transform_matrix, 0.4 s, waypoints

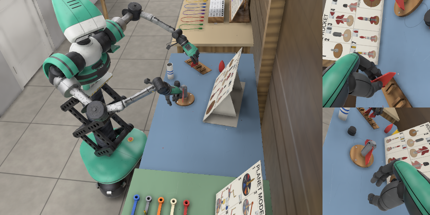R 553 62 144, 1 0 -100, 14 99 0, 23, tips 15 28 124, 24 66 126, 6 66 126, -10 40 66, -22 39 59. L 469 532 103, 25 34 -91, -81 58 0, 0, tips 15 -40 124, 24 -54 125, 6 -53 125, -10 -41 57, -22 -41 52. Base. Camera 1194 -962 1193, -43 61 -67, 86 50 -10
right matrix: -0.991 0.137 0.005 0.553 0.137 0.991 0.004 0.062 -0.005 0.004 -1.000 0.144; gripper: 0.023; thumb: 0.015 0.028 0.124; index: 0.024 0.066 0.126; middle: 0.006 0.066 0.126; ring: -0.010 0.040 0.066; little: -0.022 0.039 0.059
left matrix: -0.527 -0.812 0.249 0.469 -0.736 0.583 0.344 0.532 -0.425 -0.002 -0.905 0.103; gripper: 0.000; thumb: 0.015 -0.040 0.124; index: 0.024 -0.054 0.125; middle: 0.006 -0.053 0.125; ring: -0.010 -0.041 0.057; little: -0.022 -0.041 0.052
base: 0.000 0.000 0.000

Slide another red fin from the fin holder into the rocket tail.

right matrix: -0.991 0.137 0.006 0.553 0.137 0.991 0.004 0.062 -0.005 0.004 -1.000 0.144; thumb: 0.015 0.027 0.124; little: -0.021 0.040 0.059
left matrix: -0.662 -0.683 0.309 0.473 -0.621 0.730 0.284 0.437 -0.420 -0.004 -0.908 0.126; thumb: 0.016 -0.050 0.120; index: 0.022 -0.050 0.123; middle: 0.006 -0.047 0.123; ring: -0.010 -0.043 0.056; little: -0.021 -0.041 0.052
